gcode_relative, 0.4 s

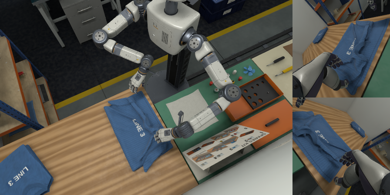R 411 62 926, 0 0 -100, 100 0 0, 52, tips 14 13 124, 21 80 125, 4 80 125, -13 81 122, -28 83 109. L 541 404 923, 0 0 -100, -66 75 0, 52, tips 15 -13 124, 21 -80 125, 4 -80 125, -13 -81 122, -27 -83 109. Base. Camera 820 589 2201, -28 -32 -91, -69 72 -4

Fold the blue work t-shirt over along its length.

T1 G91 G1 X-0.7 Y-1.4 Z-1.3 A-0.3 B-0.1 C-1.5 S52.1
T2 G91 G1 X-1.1 Y17.8 Z-0.2 A-0.1 B0.1 C13.7 S52.2
